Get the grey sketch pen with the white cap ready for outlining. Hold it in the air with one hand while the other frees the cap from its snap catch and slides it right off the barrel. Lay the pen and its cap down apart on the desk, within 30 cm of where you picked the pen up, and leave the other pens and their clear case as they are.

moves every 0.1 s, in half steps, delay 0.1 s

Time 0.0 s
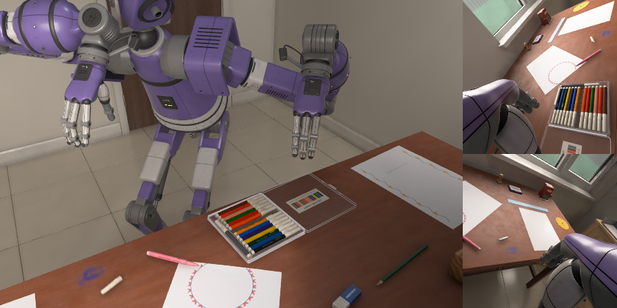C532 R424600438500600500473500404096t515488623i521606624m504606625r487607622e356558477 L536611441500600500527500596096t515512623i521394624m504394625r487393622e561616511

hold
R500506500e501514494 L500506500e499510498
R499522498e500542484 L499522498e496530488
R499540498e499570476 L500540497e491552482
R500554497502500499500e499580473 L500550497e488564481
R502554499e502574476 L500552500e489564486
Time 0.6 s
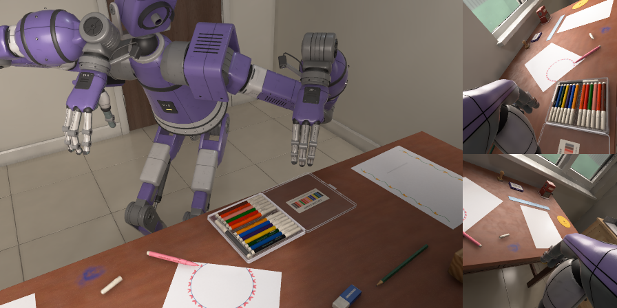C532 R423607438500600500473500404096t515488623i521606624m504606625r487607622e356570473 L536618440500600500527500596096t515512623i521394624m504394625r487393622e559625508

R500550500e503568478 L498550501e492560486
R501536502e504558479 L501538502e494552479
R501520502498500501500e505540483 L501520502e497536480
R501502502e504516492 Le499512488
R500498503
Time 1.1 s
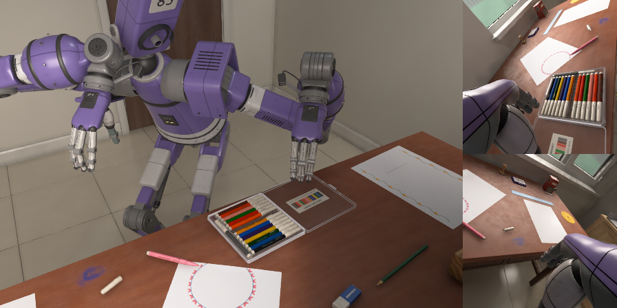C532 R424615438500600500473500404096t515488623i521606624m504606625r487607622e357582469 L536626441500600500527500596096t515512623i521394624m504394625r487393622e558636504

hold
hold
hold
Lt507496501i500497499m500499500
Lt537473501i501491496m500491499r500496499
Lt558443487i503475486m500478495r499487495
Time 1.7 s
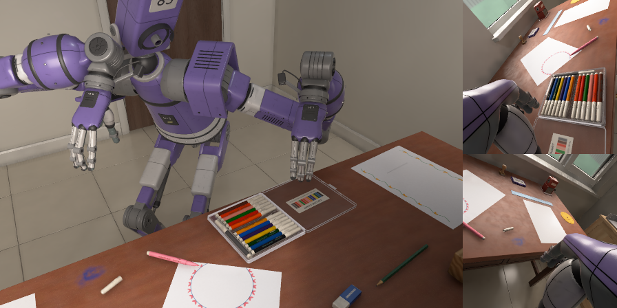C532 R424615438500600500473500404096t515488623i521606624m504606625r487607622e357582469 L536626441500600500527500596096t519510624i521393624m504393625r487393622e558636505

Lt552417467i505469479m500461482r497472485
Lt513411453i505469475m500464479r495469480
Lt487436462m501480487
Li501497496m501493493r498491492
Lt488490495i498505505m500501500
